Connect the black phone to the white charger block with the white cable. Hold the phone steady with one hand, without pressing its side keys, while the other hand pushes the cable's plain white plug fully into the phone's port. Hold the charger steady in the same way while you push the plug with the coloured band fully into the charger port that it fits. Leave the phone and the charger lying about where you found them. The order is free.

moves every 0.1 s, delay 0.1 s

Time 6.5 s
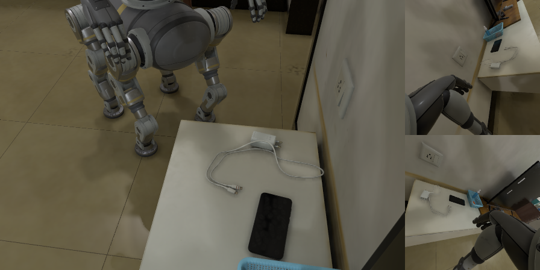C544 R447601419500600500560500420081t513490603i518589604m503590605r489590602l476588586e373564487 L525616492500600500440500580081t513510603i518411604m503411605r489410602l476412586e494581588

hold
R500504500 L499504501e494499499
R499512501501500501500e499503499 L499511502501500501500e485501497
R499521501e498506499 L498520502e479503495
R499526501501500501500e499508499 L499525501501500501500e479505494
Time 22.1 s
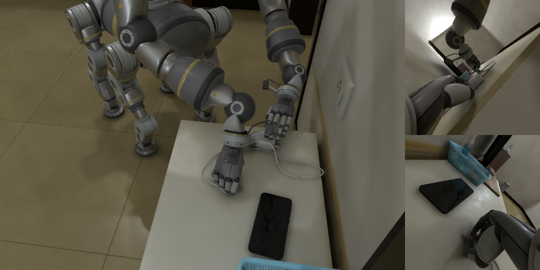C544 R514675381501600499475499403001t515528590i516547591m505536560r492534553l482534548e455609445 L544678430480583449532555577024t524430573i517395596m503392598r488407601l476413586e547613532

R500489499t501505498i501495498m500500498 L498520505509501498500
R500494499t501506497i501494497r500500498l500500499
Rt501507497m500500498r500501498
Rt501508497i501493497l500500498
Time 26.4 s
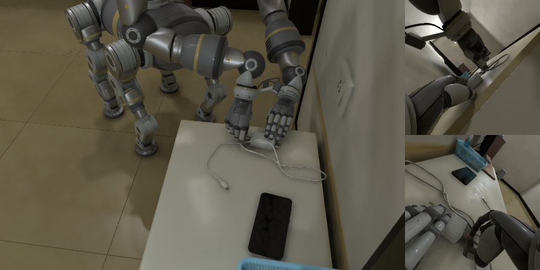C544 R523674422506600505462507408001t516529591i517546592m505538553r492536547l482535543e454614462 L544679430479583448532556576032t521436583i518393594m503389596r488405600l476413586e546613531

Lt500501502
R501502499501500500500 Lt498510508
R501502500503497499500
R501503500505495498500 Lt499511508
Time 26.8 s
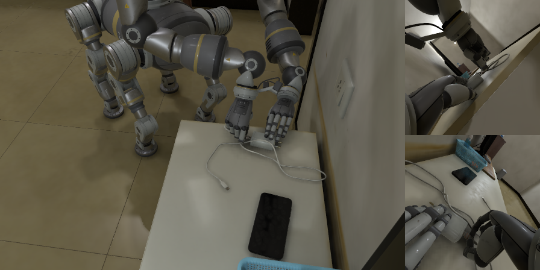C544 R523674422506600506463508408001t516529591i517546592m505538553r492536547l482535543e453614462 L544679430479583448532556576033t521437586i518393594m503390596r488405600l476413586e546613531

R500503499503496498500 L498525506t500512508
Rt500512494
Lt500512508
R501502499 L498525506
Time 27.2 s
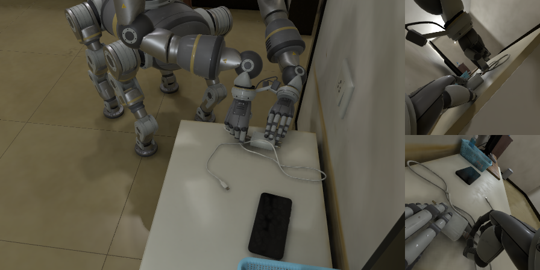C544 R523674423508599509467511406001t515529591i517546592m505538553r492536547l482535543e451615462 L544679430479583448532556577034t521439588i517393595m503390597r487405601l476413586e546613531

Lt500512507
L498524506t500513507
hold
Lt499513507
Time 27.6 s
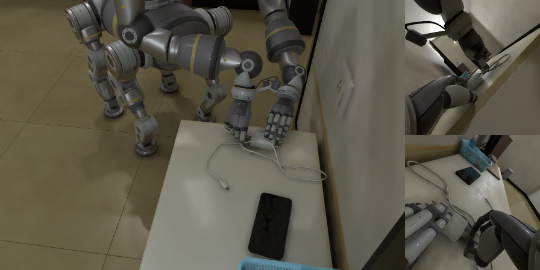C544 R523674423508599509467511406001t515529591i517546592m505538553r492536547l482535543e452615462 L544679430479583449532555577035t521440589i517394595m503391597r487406601l476413586e547613531

R501502498
hold
R502503498501500501500
hold
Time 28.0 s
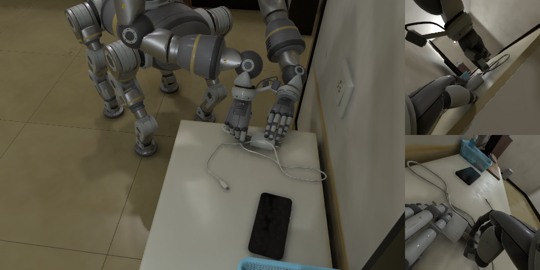C544 R523674422508599509467511406001t514529591i517546592m505538553r492536547l482535543e452614461 L544679430479583449532555577035t521441589i517394595m503392597r487407601l476413586e547613531

R502502498
Lt500513507
hold
R501502500
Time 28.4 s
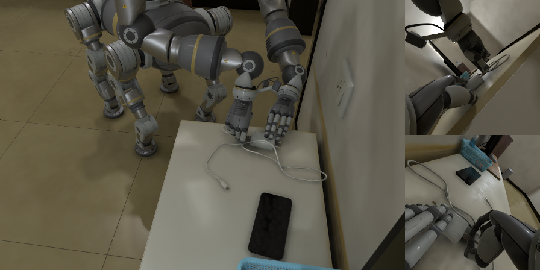C544 R523674422507599510467512406000t514529591i517546592m505538553r492536547l482535543e452614461 L544678430479583449532555577035t521441589i517394595m503392597r487407601l476413586e547613531

L499525506t500513507
R502503500 Lt499513507
R501504499
R501503498 Lt499513507
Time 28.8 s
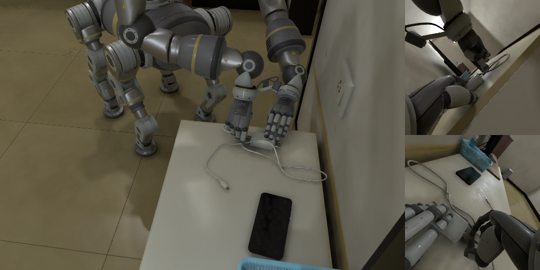C544 R523674422507599510467512406000t514529591i517546592m505538553r492536547l482535543e452614461 L544678430479583449532555577035t521441588i517395596m503392598r487407601l476413586e547613531

hold
R502502498
R503502498 Lt499512507
hold
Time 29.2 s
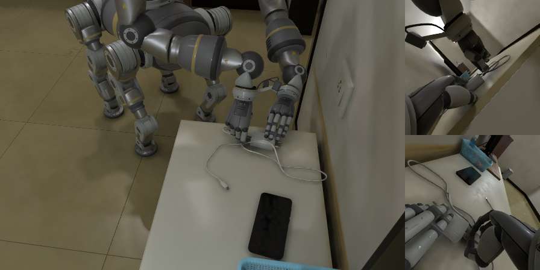C544 R524674422507599510467512406000t513529591i517546592m505538553r492536547l482535543e453614461 L544678430479583449532555577035t521441588i517395596m503392598r487407601l476413586e547613531

R504502498
hold
Lt499512507
R503502499
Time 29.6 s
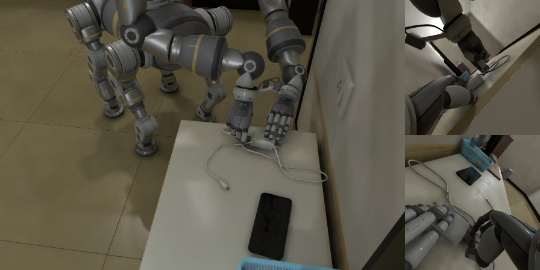C544 R524674422507599510467512406000t512529591i517546592m505538553r492536547l482535543e453614461 L544678430479583449532555577035t521441587i517395596m503392598r487407601l476413586e547613531

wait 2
Lt499512507
hold
R502501499
R501501499
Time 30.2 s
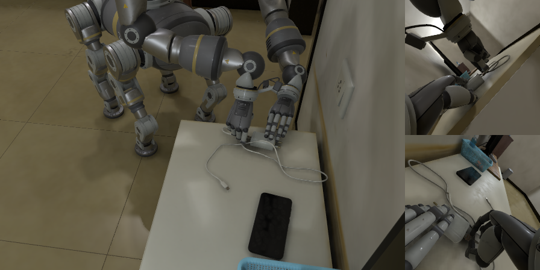C544 R524674422507599510467512406000t512529591i517546592m505538553r492536547l482535543e453614461 L544678430479583449532555577035t521441587i517395596m503392598r487407601l476413586e547613531

R500502499 Lt499512507
hold
hold
R501502498
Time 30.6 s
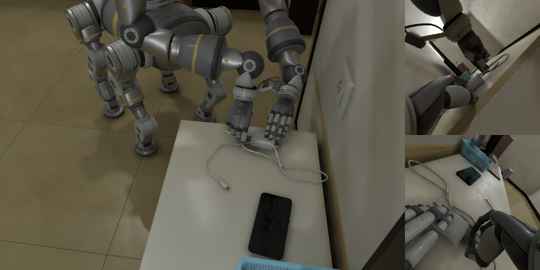C544 R524674422507599510467512406000t513529591i517546592m505538553r492536547l482535543e453614461 L544678430479583449532555577035t521441586i517395596m503392598r487407601l476413586e547613531

Lt499512507
R500503498
hold
R501502498
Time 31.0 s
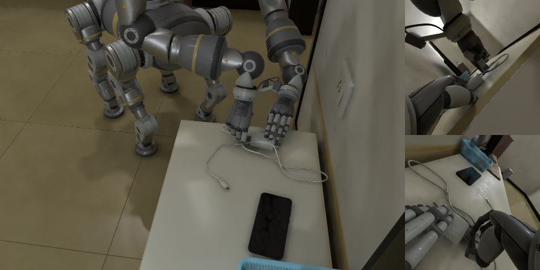C544 R524674422507599510467512406000t513529591i517546592m505538553r492536547l482535543e453614461 L544678430479583449532555577034t521440586i517395596m503392598r487407601l476413586e547613531

R501502498 Lt499512507
R502502498
R503503498
hold
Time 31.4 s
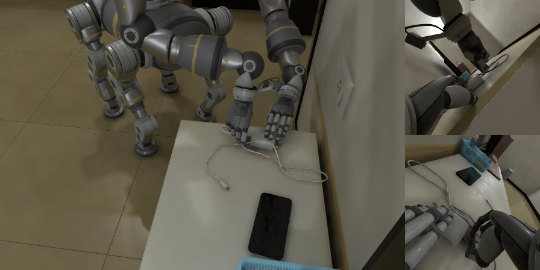C544 R524674422507599510467512406000t512529591i517546592m505538553r492536547l482535543e453614461 L544678430479583449532555577034t521440585i517395596m503392598r487407601l476413586e547613531

R503502498 Lt500512507
L498525506
hold
Lt499512507
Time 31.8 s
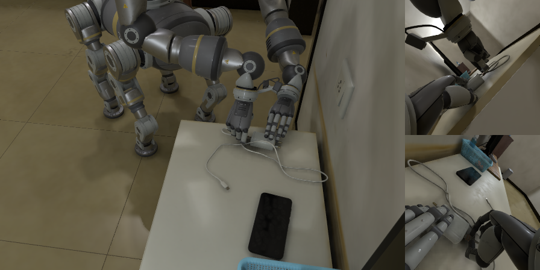C544 R524674422507599510467512406000t512529591i517546592m505538553r492536547l482535543e453614461 L544678430479583449532555577034t521441584i517395596m503392598r487407601l476413586e547613531

hold
Lt499511507
hold
hold
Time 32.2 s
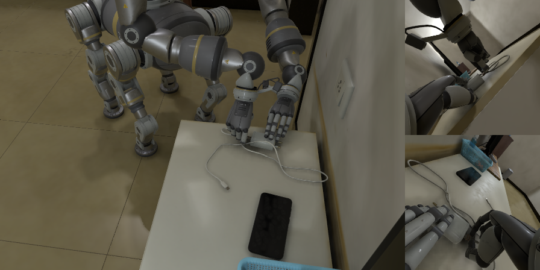C544 R524674422507599510467512406000t512529591i517546592m505538553r492536547l482535543e453614461 L544678430479584449532555577034t521441584i517395596m503392598r487407601l476413586e547613531

Lt500511507
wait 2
R501502499 Lt499511507
R499502500
R498502500
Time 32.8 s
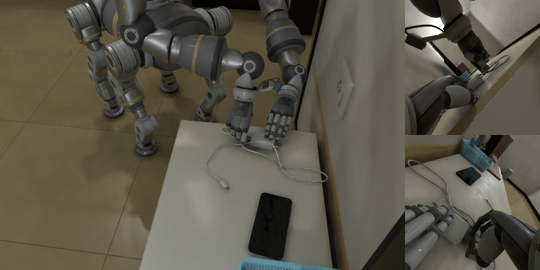C544 R524674422507599510467512406000t512529591i517546592m505538553r492536547l482535543e453614461 L544678430479583449532555577034t521441583i517395596m503392598r487407601l476413586e547613531

R498502501
L499525507
R500503500
R500503499
hold
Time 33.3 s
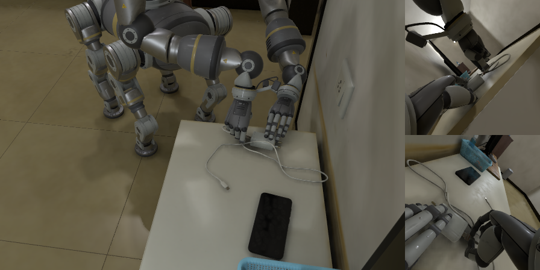C544 R523674422507599510467512406000t513529591i517546591m505538553r492536547l482535543e452614462 L544678430479584449532555577034t521441583i517395596m503392598r487407601l476413586e547613531

R500503499501500499500
R500503499504501497500
R501503499507503496500e497499497
R501503499509504495500
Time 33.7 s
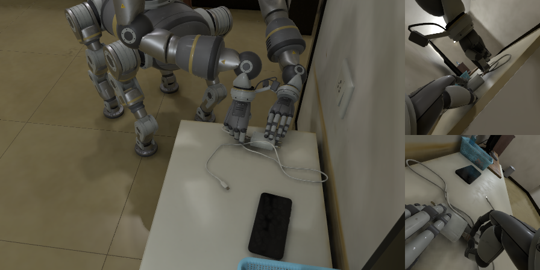C544 R523674422511598515466518408000t513529591i517546591m505538553r492536547l482535543e451614461 L544678430479584449532555577034t521441583i517395596m503392598r487407601l476413586e547613531

R501503499509504494500e495499493
R500504500509504494500e492498489
R500503499509504495500e494498491
R500503499506502497500
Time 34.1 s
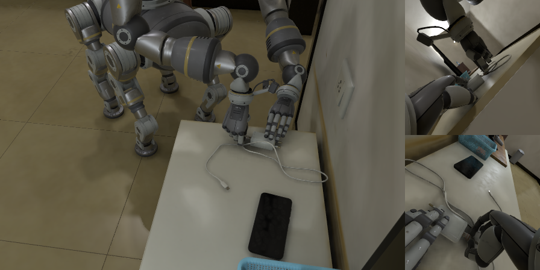C544 R523674423521594526463532413000t513529591i517546591m505538553r492536547l482535543e449614458 L544678430479584449532555577035t521441583i517395596m503392598r487407601l476413586e547613531

hold
hold
R501502499
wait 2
R502503499
hold
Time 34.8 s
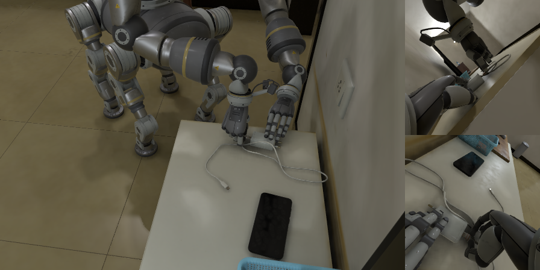C544 R523674423522594527463534414000t513529591i517546591m505538553r492536547l482535543e449614458 L544678430479584449532555577035t521441583i517395596m503392598r487407601l476413586e547613531

R502502499
R502502499
hold
R502502499
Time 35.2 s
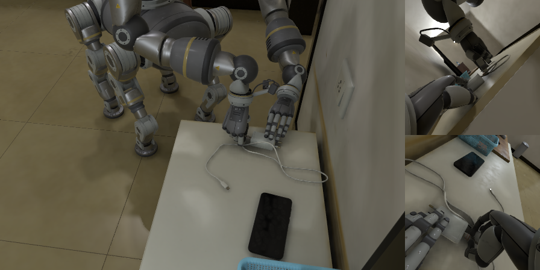C544 R524674423522594527463534414000t513529591i517546591m505538553r492536547l482535543e449614458 L544678430479584449532555577035t521441583i517395596m503392598r487407601l476413586e547613531

R502503499
R503503499
hold
R503502498
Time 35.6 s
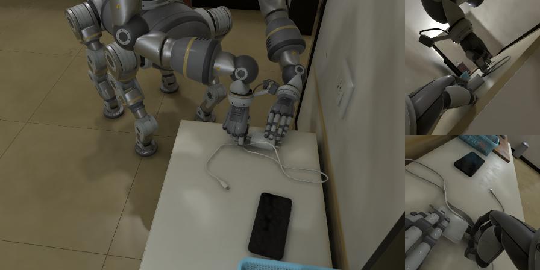C544 R524674422522594527463534414000t513529591i517546591m505538553r492536547l482535543e449614458 L544678430479584449532555577035t521441583i517395596m503392598r487407601l476413586e547613531

hold
hold
R503502499
hold
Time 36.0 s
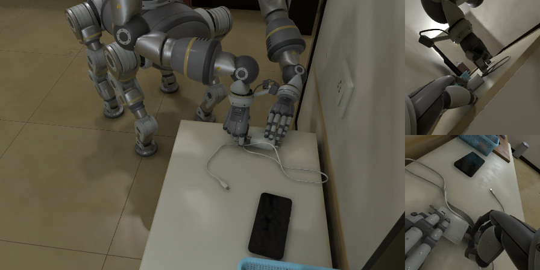C544 R524674422521594527463534414000t513529591i517546591m505538553r492536547l482535543e449614458 L544678430479584449532555577035t521441583i517395596m503392598r487407601l476413586e547613531

hold
Rt503515491i501487492
R504501498i502486491
R505501498t504516490
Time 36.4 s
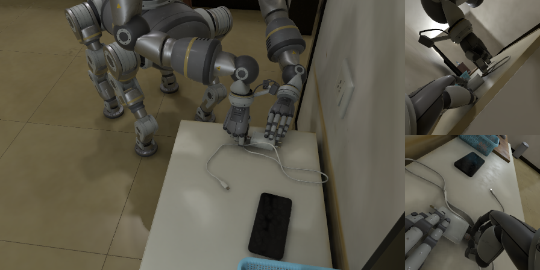C544 R524674422521594527463534414000t513529591i517546592m505538553r492536547l482535543e450614458 L544678430479584449532555577035t521441583i517395596m503392598r487407601l476413586e547613531

R506502498
hold
R506501498
hold
